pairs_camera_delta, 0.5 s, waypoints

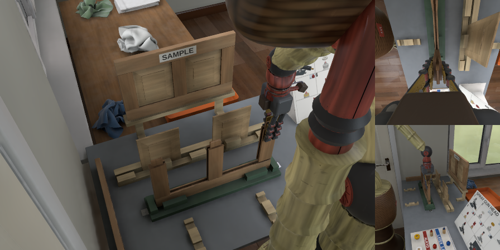R 259 23 1117, 4 68 73, -36 -68 65, 18. Camera 1841, -4 -69 -72

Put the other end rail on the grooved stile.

position x=+0 y=+8 z=+8 grip=-17
